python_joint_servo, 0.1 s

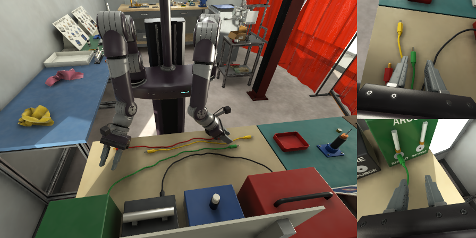R joints 1 13 49 102 42 -34 148, 506 -277 985, 63 -38 -68, -32 -92 21, 36. L joints -18 17 58 82 121 -52 152, 403 233 946, 7 68 -73, 99 -10 0, 36. Torso joints 765. Base. Camera 881 -59 1538, -73 9 -68, 13 99 0
right.servo_j([0.012, 0.230, 0.847, 1.773, 0.731, -0.587, 2.584])
right.gripper.move(0.036)
left.servo_j([-0.321, 0.296, 1.019, 1.440, 2.118, -0.906, 2.659])
left.gripper.move(0.036)
torso.move(0.765)
base.move(0.000, 0.000, 0.000)

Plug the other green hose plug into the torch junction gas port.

right.servo_j([-0.051, 0.138, 0.829, 1.903, 0.945, -0.625, 2.600])
left.servo_j([-0.316, 0.397, 0.991, 1.358, 2.203, -0.944, 2.683])
